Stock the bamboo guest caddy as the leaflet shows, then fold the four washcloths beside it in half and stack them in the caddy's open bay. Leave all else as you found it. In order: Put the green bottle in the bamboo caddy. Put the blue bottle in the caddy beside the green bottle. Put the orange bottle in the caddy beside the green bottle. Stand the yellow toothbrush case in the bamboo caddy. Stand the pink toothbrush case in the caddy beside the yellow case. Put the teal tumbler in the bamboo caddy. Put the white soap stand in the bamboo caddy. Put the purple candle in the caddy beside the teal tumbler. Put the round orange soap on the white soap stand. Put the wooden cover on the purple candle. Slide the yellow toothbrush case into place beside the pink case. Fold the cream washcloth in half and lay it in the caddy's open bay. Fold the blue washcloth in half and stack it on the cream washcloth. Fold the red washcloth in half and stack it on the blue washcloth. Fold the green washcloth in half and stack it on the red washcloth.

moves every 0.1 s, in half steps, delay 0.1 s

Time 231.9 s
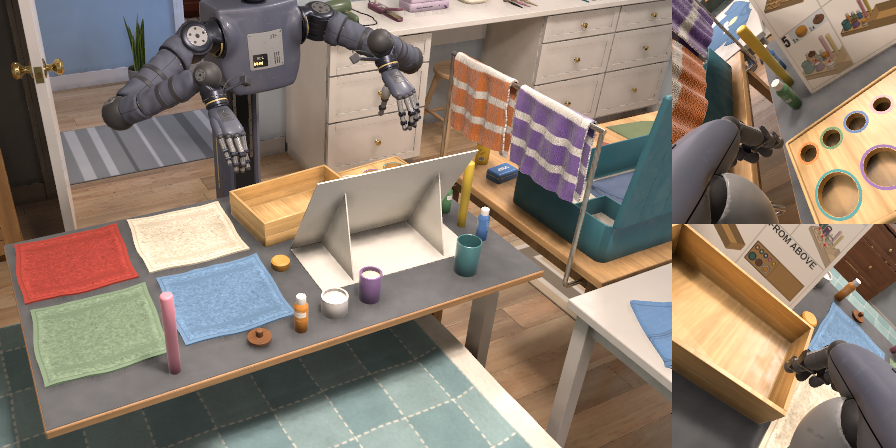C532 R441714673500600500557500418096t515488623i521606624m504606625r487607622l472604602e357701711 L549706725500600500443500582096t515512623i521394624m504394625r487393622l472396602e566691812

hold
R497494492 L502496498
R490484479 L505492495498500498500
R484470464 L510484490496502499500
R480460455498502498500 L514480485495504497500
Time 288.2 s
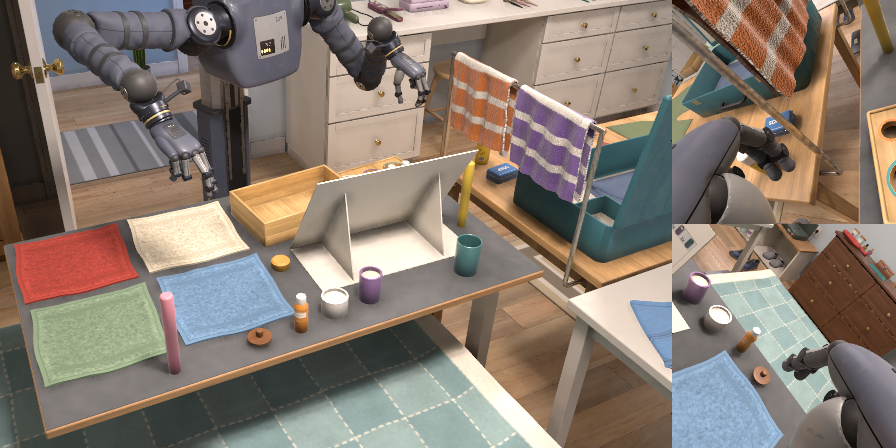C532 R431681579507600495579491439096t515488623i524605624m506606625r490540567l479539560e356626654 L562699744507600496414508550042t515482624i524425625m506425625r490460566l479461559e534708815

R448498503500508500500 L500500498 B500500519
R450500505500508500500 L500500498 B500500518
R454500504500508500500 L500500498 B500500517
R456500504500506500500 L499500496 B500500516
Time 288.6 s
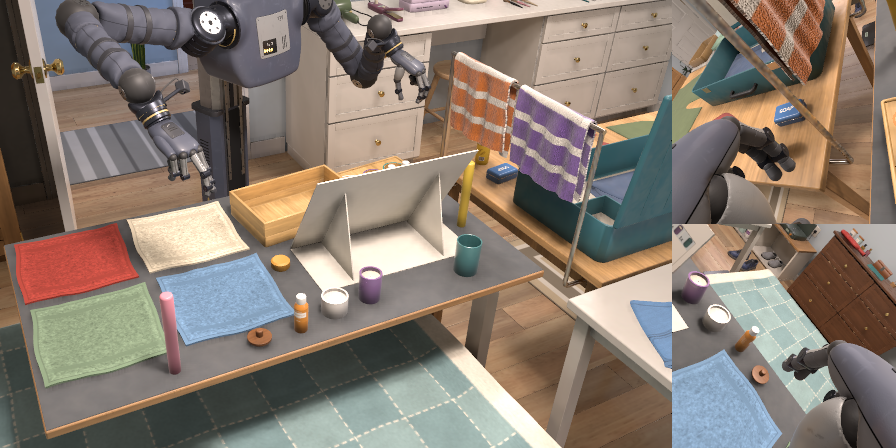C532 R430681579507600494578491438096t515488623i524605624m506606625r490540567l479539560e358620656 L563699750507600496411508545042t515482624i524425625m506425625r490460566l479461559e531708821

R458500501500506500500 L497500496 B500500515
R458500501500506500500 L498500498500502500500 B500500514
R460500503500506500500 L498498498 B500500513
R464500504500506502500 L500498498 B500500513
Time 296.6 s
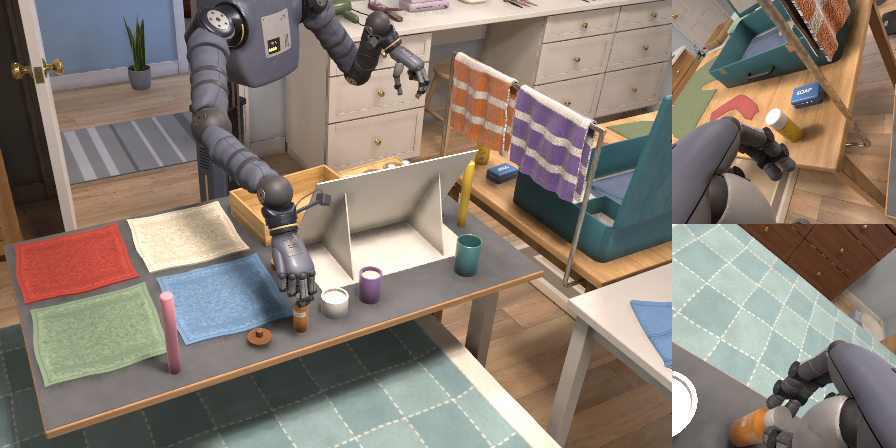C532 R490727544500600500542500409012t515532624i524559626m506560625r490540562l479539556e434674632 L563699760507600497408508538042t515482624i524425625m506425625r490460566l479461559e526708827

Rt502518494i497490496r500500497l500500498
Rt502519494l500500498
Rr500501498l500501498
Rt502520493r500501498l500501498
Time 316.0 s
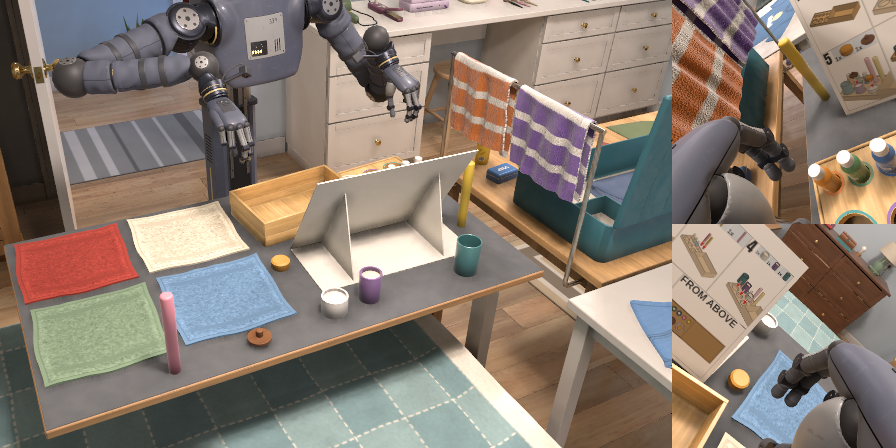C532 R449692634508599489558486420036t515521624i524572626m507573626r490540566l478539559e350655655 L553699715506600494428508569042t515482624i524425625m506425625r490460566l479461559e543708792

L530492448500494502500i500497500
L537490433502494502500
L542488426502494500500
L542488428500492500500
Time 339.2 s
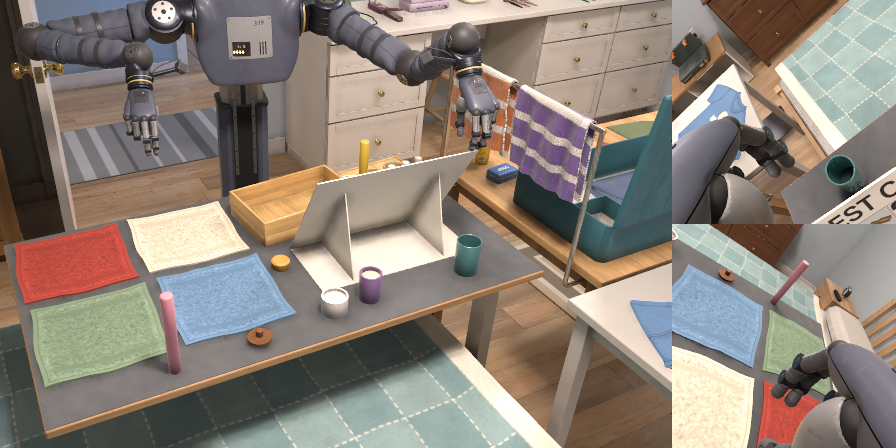C532 R395691642503599487519486403036t515521624i524572626m507573626r490540566l478539559e313649701 L582671621498600505461495592050t514486624i524421626m506421625r490460566l479461559e558662708

L545500549502490500500 B500500476
R500500500 L547500551502490500500 B500500476
L549500550500490500500 B500500475
L549500548500490500500e532502541 B500500475
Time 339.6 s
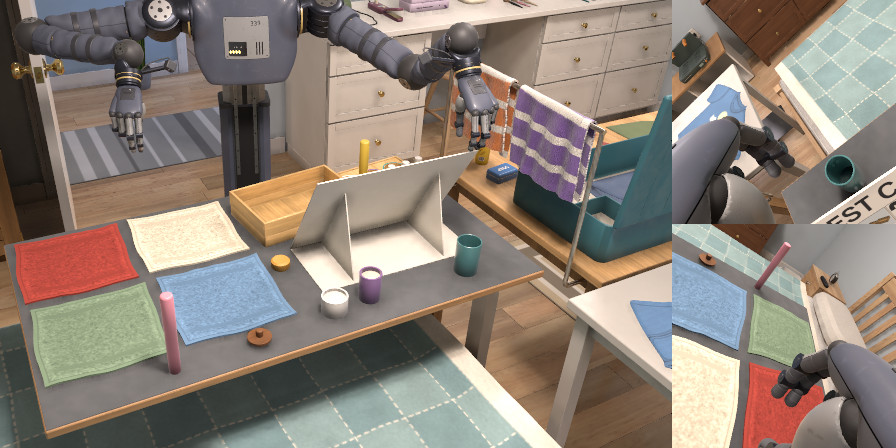C532 R385692646502599486512486402036t515521624i524572626m507573626r490540566l478539559e309648711 L581671621498600505461495592050t514486624i524421626m506421625r490460566l479461559e559664707

R498500500 L547500549500490500500 B500500475
L547500551500490500500 B500500475
L547500551500492502500 B500500475
L549500550500490500500 B500500476
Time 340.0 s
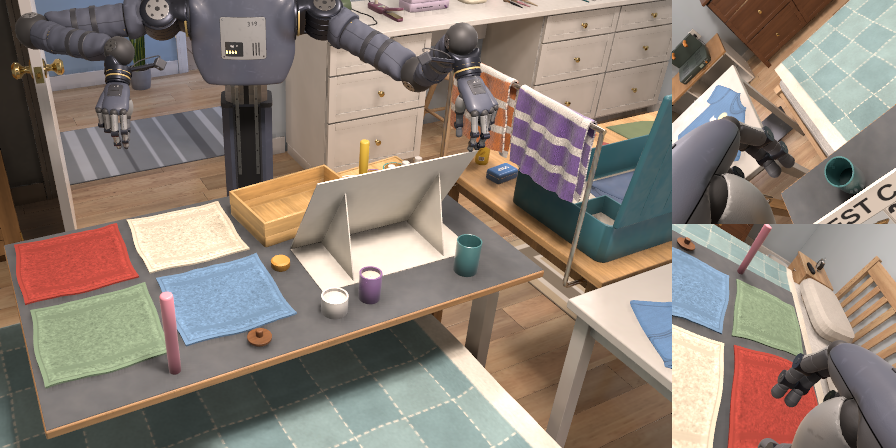C532 R376692650501599486504486401036t515521624i524572626m507573626r490540566l478539559e305648722 L581671621498600505461495592050t514486624i524421626m506421625r490460566l479461559e561665707

R502500500 L549500550500490500500 B500500476
L547500551502490500500 B500500475
L547500549502490500500 B500500475
L547500549500490500500 B500500476
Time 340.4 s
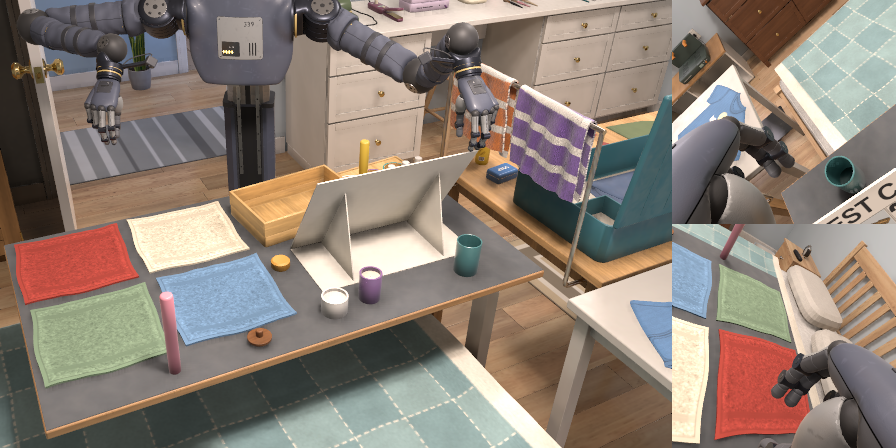C532 R368692655500599486496486401036t515521624i524572626m507573626r490540566l478539559e302649732 L581671621498600505461495592050t514486624i524421626m506421625r490460566l479461559e563666706

L547500549500490500500 B500500477
R502498500 L547500551500490500500 B500500477
L545500549500492500500 B500500477
R500500500 L545500547502492500500 B500500477
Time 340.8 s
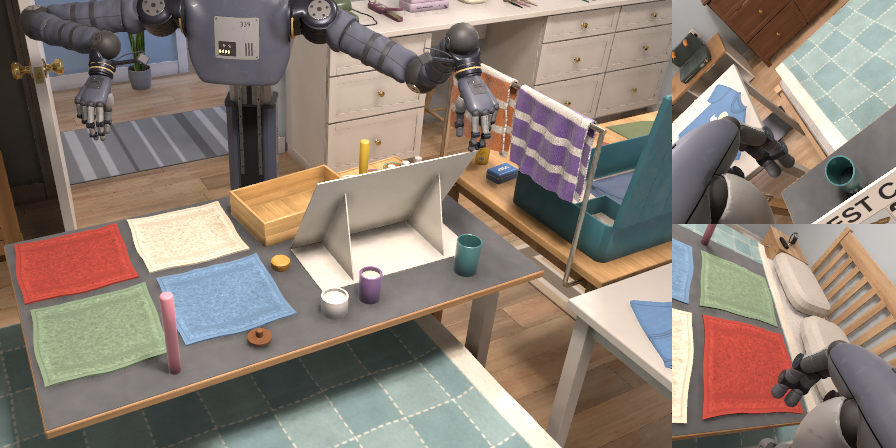C532 R360691660499599486489486402036t515521624i524572626m507573626r490540566l478539559e300649741 L582671621498600504461495592050t514486624i524421626m506421625r490460566l479461559e564666707

L544500545502492500500 B500500477
R500500500 L544498545500490500500 B500500478
R502500500 L542500545500490502500 B500500479
R504500497500498500500 L542500545500492500500 B500500479
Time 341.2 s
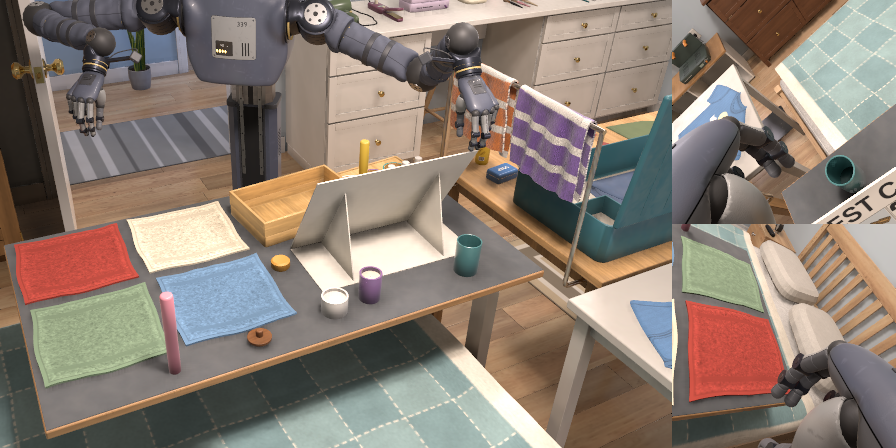C532 R353691666498599486482486403036t515521624i524572626m507573626r490540566l478539559e299649751 L582671621498600505461495592050t514486624i524421626m506421625r490460566l479461559e565665708

L542498541500492500500 B500500480
L539498540500492500500 B500500480
L537500540502492500500 B500500481
R502500500 L537500540502492500500 B500500481
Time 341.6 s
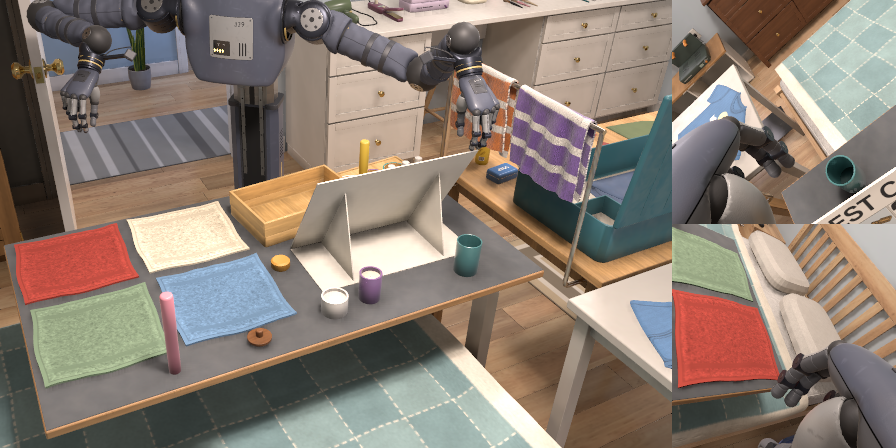C532 R348692671497599487477486404036t515521624i524572626m507573626r490540566l478539559e298650760 L582671622498600504461495592050t514486624i524421626m506421625r490460566l479461559e565665708

R504500497 L537498540500492500500 B500500482
L537500538500492500500 B500500483
R502500498 L535500537502492500500 B500500484
R502500498 L532502535502494500500 B500500484
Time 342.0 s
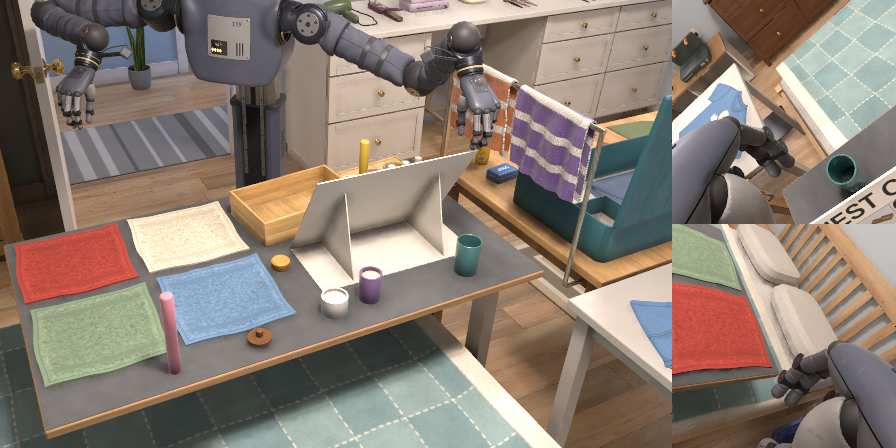C532 R343692676497599487472486405036t515521624i524572626m507573626r490540566l478539559e298650767 L583671622498600504460495592050t514486624i524421626m506421625r490460566l479461559e563668706

R502500498500498500500 L532500533500494498500e503510518 B500500485
L530500531500494498500e505506517 B500500486
R502500500 L530500531502494500500 B500500486
R502500498 L527500530502494500500 B500500487
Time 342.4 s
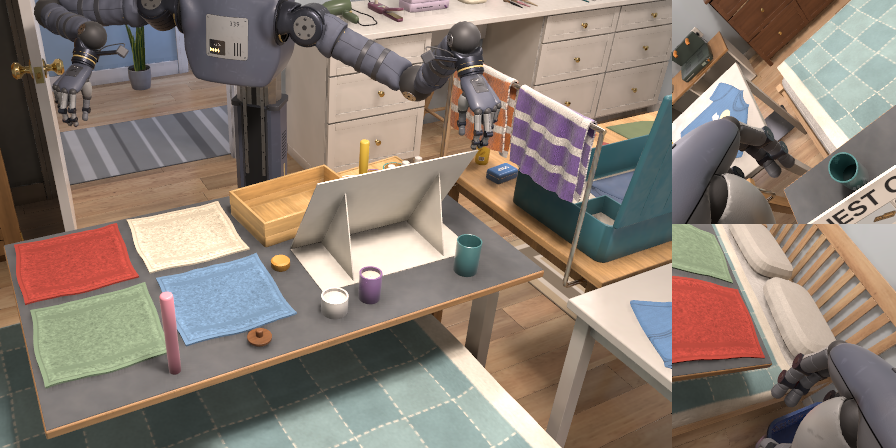C532 R340692680496599487468486406036t515521624i524572626m507573626r490540566l478539559e299651773 L583671623498600504460495592050t514486624i524421626m506421625r490460566l479461559e561670704

R502500498 L525500526500494500500 B500500488
R502500498 L525500526500494500500 B500500489
R504498497500498500500 L523500525 B500500490
R504498497 L522500523500496500500 B500500491
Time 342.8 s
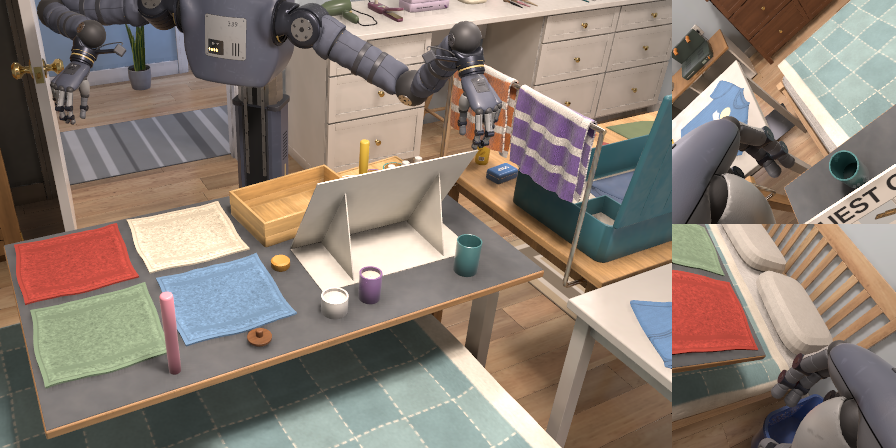C532 R337692683496599487465486407036t515521624i524572626m507573626r490540566l478539559e299652777 L584671624498600505459495591050t514486624i524421626m506421625r490460566l479461559e558673701

R503500495 L520500521 B500500492
L518500519502496500500 B500500493
R500500498 L515498518 B500500493
R502500498 L515498514500496500500 B500500494
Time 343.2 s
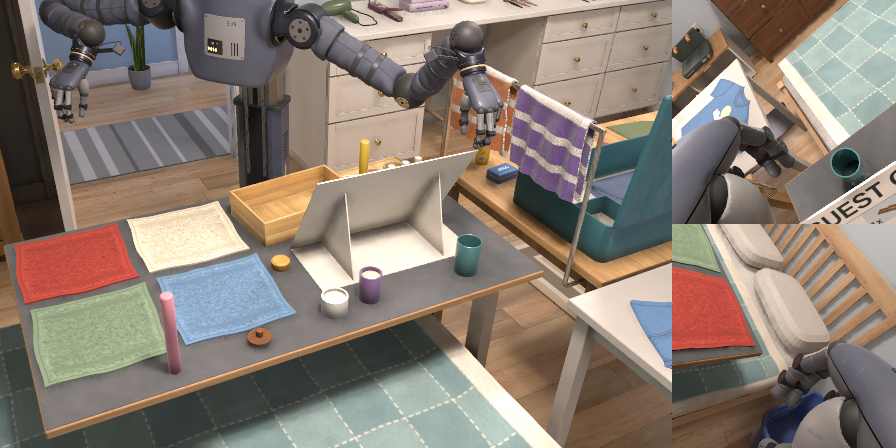C532 R336692685496599487464486408036t515521624i524572626m507573626r490540566l478539559e299653780 L585671625498600505459494591050t514486624i524421626m506421625r490460566l479461559e556674699

R502500498500498500500 L512500512 B500500495
R502500498 L512500512500498500500 B500500496
R502500498 L510500510
R503500495 L508500509500498500500 B500500499
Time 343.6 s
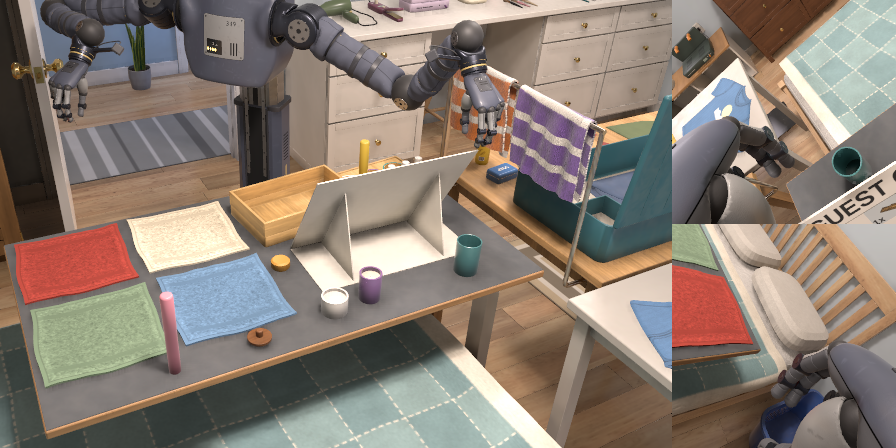C532 R335692686495599487463486408036t515521624i524572626m507573626r490540566l478539559e300653781 L586671625498600505459495591050t514486624i524421626m506421625r490460566l479461559e555675698

R503500495 L505500507
R502500498500498500500 L503500506
L503500504
R502500500
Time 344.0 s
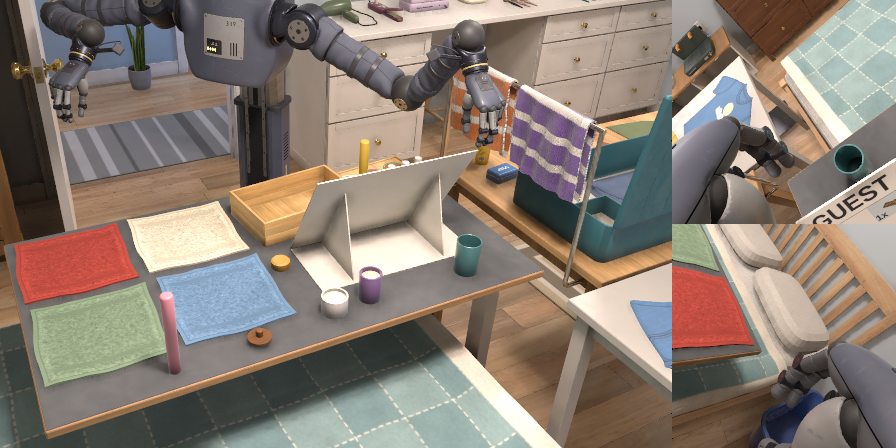C532 R335692685496599487464486408036t515521624i524572626m507573626r490540566l478539559e300655780 L586671626497600505458495591050t514486624i524421626m506421625r490460566l479461559e555676699

hold
hold
L501500494499500504500t501501500i500499500m500498500
L502500487498498511500t501509500i500490500m500490500
